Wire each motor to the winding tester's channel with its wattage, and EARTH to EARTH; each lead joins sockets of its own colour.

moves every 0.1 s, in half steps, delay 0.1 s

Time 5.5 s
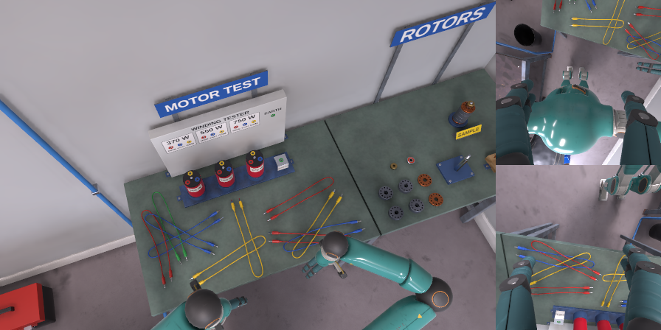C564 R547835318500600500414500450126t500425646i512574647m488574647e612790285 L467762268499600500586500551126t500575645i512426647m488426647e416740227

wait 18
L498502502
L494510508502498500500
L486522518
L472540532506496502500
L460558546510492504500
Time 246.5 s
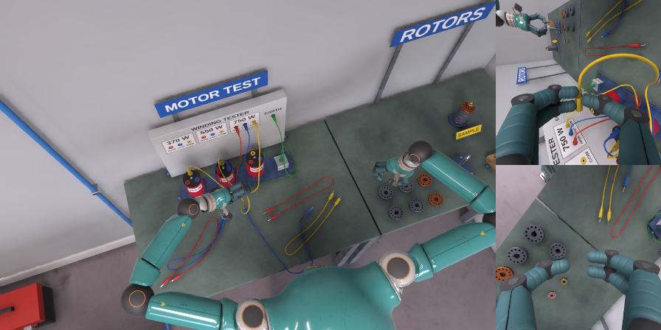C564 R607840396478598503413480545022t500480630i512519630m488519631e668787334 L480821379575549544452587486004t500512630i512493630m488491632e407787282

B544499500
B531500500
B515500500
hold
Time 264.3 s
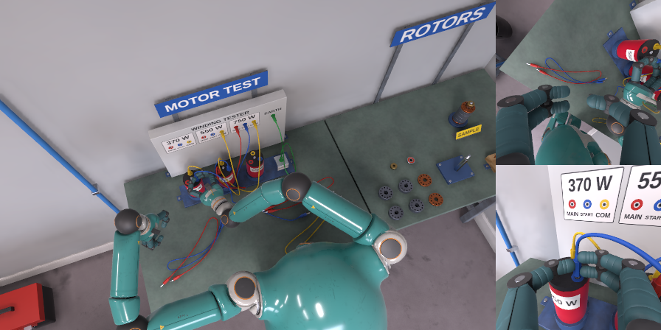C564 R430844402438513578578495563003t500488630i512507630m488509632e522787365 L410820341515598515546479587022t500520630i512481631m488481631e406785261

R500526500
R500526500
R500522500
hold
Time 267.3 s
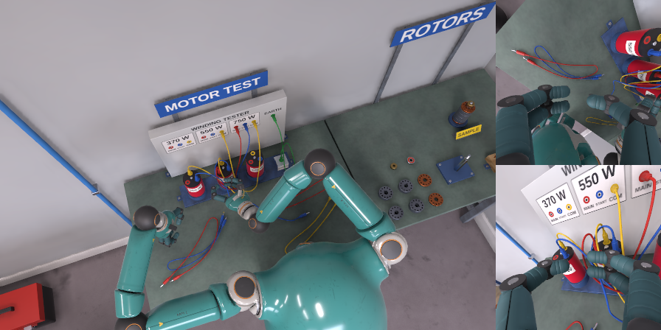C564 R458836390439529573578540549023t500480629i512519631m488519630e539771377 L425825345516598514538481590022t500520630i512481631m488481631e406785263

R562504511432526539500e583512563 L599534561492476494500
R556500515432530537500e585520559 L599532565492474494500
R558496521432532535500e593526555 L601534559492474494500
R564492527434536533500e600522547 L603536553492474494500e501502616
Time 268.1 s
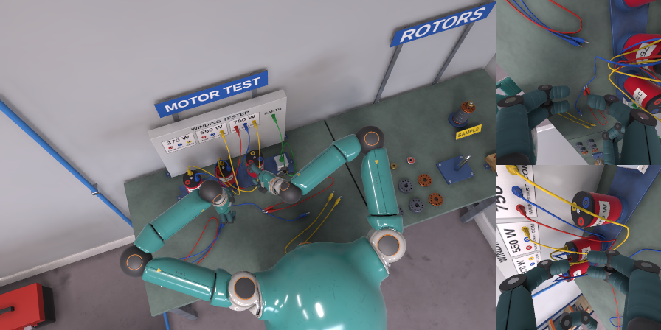C564 R488834399446564555540577450023t500480629i512519631m488519630e581778400 L470842368519598509502491600022t500520630i512481631m488481631e403786309

R600482539450540517500 L612546525492476496500e549514615
R604484537454540516500 L612546519492476496500e559514609
R606484535456540514500 L612544513494476496500
R608490535458540512500 L612546507494476496500
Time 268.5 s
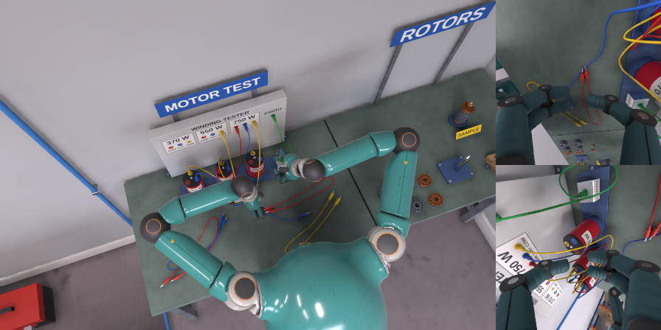C564 R510831408452575545510555417023t500480629i512519631m488519630e608780399 L494852373520598506485497599022t500520630i512481631m488481631e413789334

R610492533460542512500 L612550497492476496500
R610494529460542510500 L612552489490476496500
R612498525462542508500 L610550493492476496500e589524571
R612502521462544506500 L606550503492478496500e591524561
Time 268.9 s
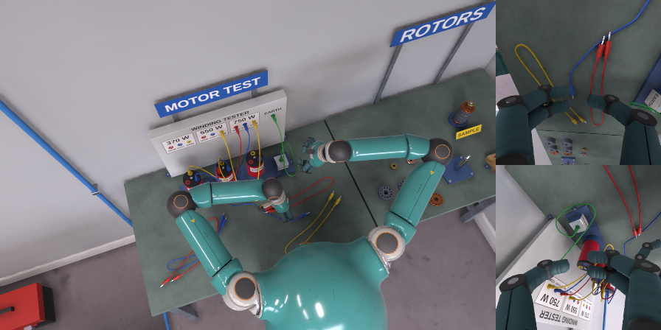C564 R535829415458584534478527406023t500480629i512519631m488519630e632782389 L519863372521598503468504595022t500520630i512481631m488481631e431794354

R612508511464546504500 L584554511494482496500
R612514501464546502500 L560560511496486498500
R606522481464546502500 L530550506
R600526461466548500500 L512534504
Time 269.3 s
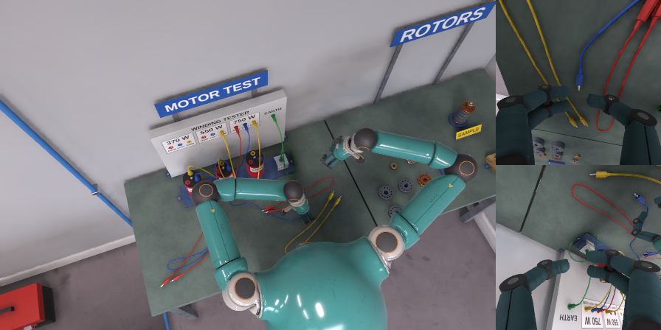C564 R560832416465591523447501415023t500480629i512519631m488519630e648784376 L535875374522598502456508590022t500520630i512481631m488481631e448801365

R597530451468550498500 L502518502
R596530455468550496500 L498508500
R596522479468550496500
R594514503468550494500
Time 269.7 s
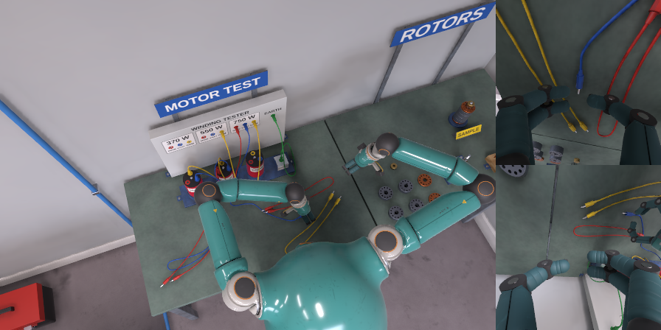C564 R581838406472595512419484443023t500480629i512519631m488519630e659785360 L536878374522597502456508590022t500520630i512481631m488481631e450804366

R582508517474542494500
R566504523484530494500
R548500518492516496500e504508494
R532500512
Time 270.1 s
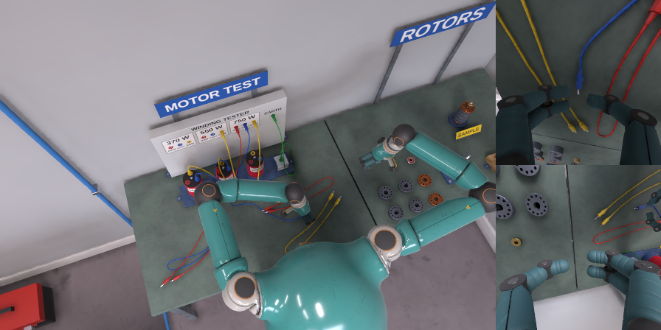C564 R598840410478597503407480471023t500480629i512519631m488519630e662786353 L536878374522597502456508590022t500520630i512481631m488481631e450804366

R516500506
hold
hold
R498500502
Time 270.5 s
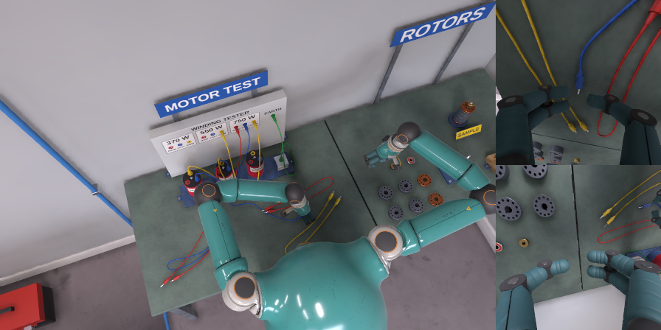C564 R601840411478598503406480472023t500480629i512519631m488519630e663787352 L536878374522597502456508590022t500520630i512481631m488481631e450804366

L500502500
L496510498498500500500
L492518496498502500500
L488522494498504500500
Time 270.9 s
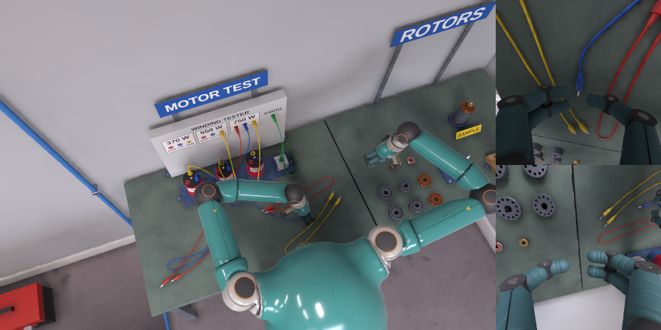C564 R601840411479598503406480471023t500480629i512519631m488519630e663787353 L535880374522597501457509590022t500520630i512481631m488481631e449806366

L488526492500504500500
L492528496
L498528498
L504524500
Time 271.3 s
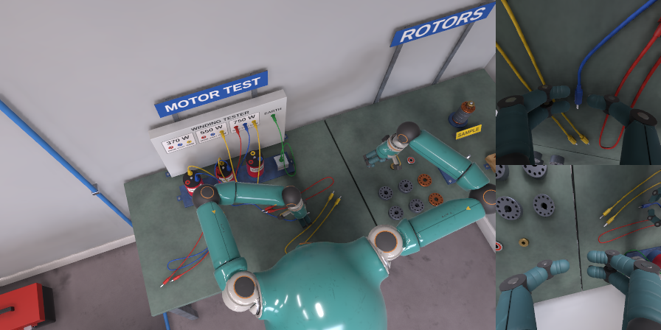C564 R601840411479598503406480471023t500480629i512519631m488519630e663787353 L533885373522597501459509591022t500520630i512481631m488481631e448809365

L506520502
L504514502
L502510502
L502508500
L500506498
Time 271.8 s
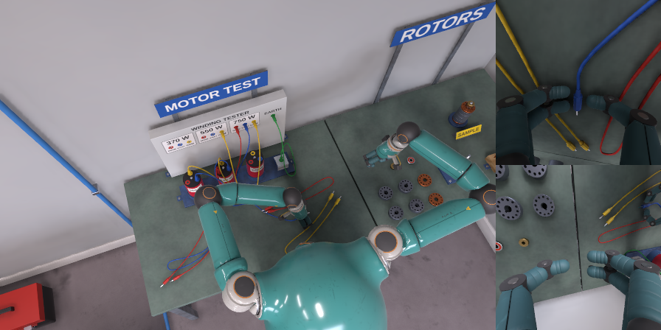C564 R601840411479598503406480471023t500480629i512519631m488519630e663787353 L534888373522597501458508591021t500519628i512481630m488481631e449811366

hold
Lt500497502i500503501m500504500
Lt500496501i500504501m500505500
L498504498i500504501m500505500
Lt500497501i500504501m500505500
